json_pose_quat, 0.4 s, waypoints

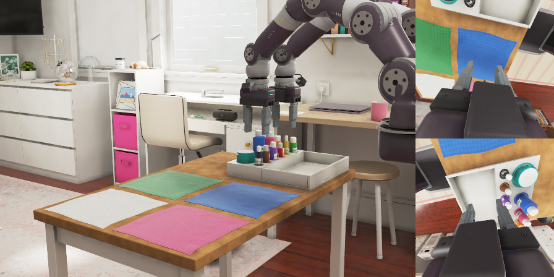R 524 -86 189, -1 0 -100, 100 0 -1, 50. L 527 78 196, 1 0 -100, -100 0 -1, 50. Base. Camera -274 1376 465, 59 -78 -19, -80 -60 -2
{"right": {"position": [0.524, -0.086, 0.189], "rotation": [0.004, -0.708, -0.706, 0.002], "gripper": 0.050}, "left": {"position": [0.527, 0.078, 0.196], "rotation": [0.004, -0.708, 0.706, -0.004], "gripper": 0.050}, "base": [0.000, 0.000, 0.000]}

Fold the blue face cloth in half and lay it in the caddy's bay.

{"right": {"position": [0.524, -0.084, 0.189]}, "left": {"position": [0.528, 0.079, 0.196], "rotation": [0.004, -0.708, 0.706, -0.003]}, "base": [0.000, 0.098, 0.007]}
